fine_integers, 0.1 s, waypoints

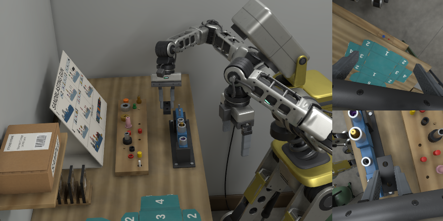R 363 -290 134, 12 36 -93, 95 -31 0, 27. L 350 269 355, 0 0 -100, 0 100 0, 110. Camera 891 1368 1244, -25 -80 -55, -95 32 -3
36327,-28988,13405,-23314,-16980,-4572,2711,34955,26943,35502,4,-31411,13,11000

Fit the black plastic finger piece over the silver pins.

33982,-31217,13802,-23062,-17253,-4527,2380,34983,26943,35416,7,-31415,1,11000
